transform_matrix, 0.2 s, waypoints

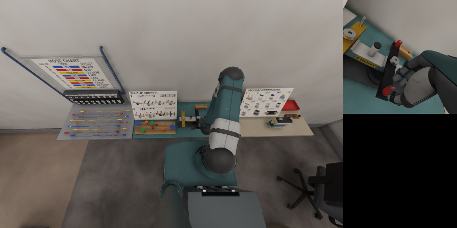R 380 -74 122, 0 0 -100, 96 -27 0, 23, tips 15 28 125, 24 66 126, 6 66 125. Head 0 62. Camera 5 173 1037, 47 0 -88, 0 -100 0
matrix: 0.269 0.963 0.000 0.380 0.963 -0.269 0.001 -0.074 0.001 -0.001 -1.000 0.122; gripper: 0.023; thumb: 0.015 0.028 0.125; index: 0.024 0.066 0.126; middle: 0.006 0.066 0.125
head: 0.001 1.083

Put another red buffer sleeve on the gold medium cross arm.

matrix: 0.203 0.979 0.007 0.385 0.979 -0.203 0.024 -0.039 0.025 0.002 -1.000 0.142
